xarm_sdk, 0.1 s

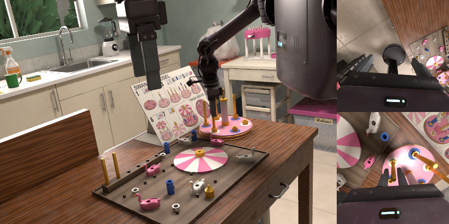R 212 -636 117, 0 0 -100, -4 -100 0, 24. L 444 159 478, 0 0 -100, 21 -98 0, 110. Base. Camera 423 702 586, -1 -95 -31, -99 6 -13
right.set_servo_cartesian([212.2, -636.4, 117.2, 179.9, 0.0, -2.1])
right.set_gripper_position(182)
left.set_servo_cartesian([444.1, 159.1, 477.8, -179.8, 0.1, 12.0])
left.set_gripper_position(850)
base.move(0.0, 0.0, 0.0)

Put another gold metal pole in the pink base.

right.set_servo_cartesian([212.7, -636.3, 117.7, 180.0, 0.1, -2.0])
right.set_gripper_position(246)
left.set_servo_cartesian([444.1, 159.1, 477.9, -179.8, 0.1, 12.0])
base.move(0.1, 0.0, 0.0)
